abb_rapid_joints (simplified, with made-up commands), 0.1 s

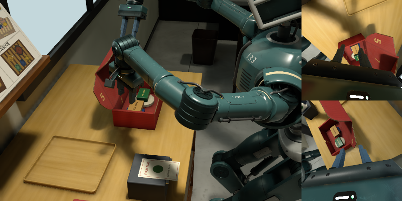R joints 110 37 -97 59 -48 82 -46, 594 -189 1027, 10 59 -80, 94 -32 -12, 42. L joints 116 44 -101 91 -66 83 -77, 507 180 986, 11 -24 -96, 82 -52 22, 42. Torso joints 268. Base. Camera 220 1124 1644, 18 -80 -57, -98 -20 -3
T_ROB_R: MoveAbsJ [109.7,37.3,-97.4,58.8,-48.0,82.3,-46.4], v10, fine, tool0;
T_ROB_R: g_MoveTo 42.2;
T_ROB_L: MoveAbsJ [115.9,44.1,-100.9,90.6,-66.3,82.7,-77.3], v10, fine, tool0;
T_ROB_L: g_MoveTo 41.8;
Set_torso [267.8];
Set_base [0.0,0.0,0.0];

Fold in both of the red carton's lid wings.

T_ROB_R: MoveAbsJ [109.4,35.1,-97.5,54.8,-47.6,84.6,-47.1], v200, fine, tool0;
T_ROB_L: MoveAbsJ [114.1,42.5,-100.2,82.7,-62.5,83.8,-74.7], v400, fine, tool0;
Set_base [-0.1,-0.1,0.0];
